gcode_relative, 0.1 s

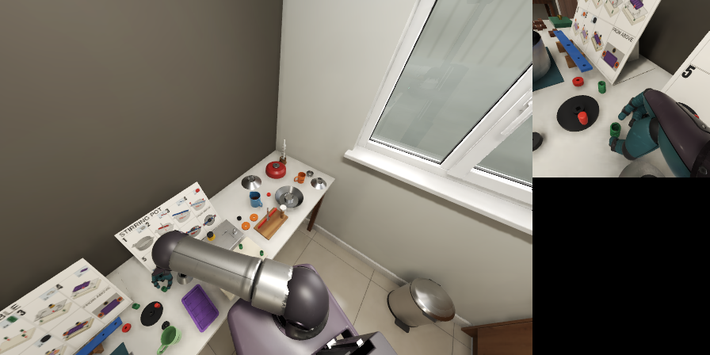R 438 443 36, -43 25 -86, 50 87 0, 19, tips 15 23 124, 15 71 125, 7 44 74, -10 40 65, -21 39 59. Base. Camera 15 119 988, 63 -32 -71, -46 -89 0

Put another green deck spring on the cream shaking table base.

G91 G1 X-0.5 Y0.1 Z-0.4 A0.0 B0.0 C0.0 S19.0
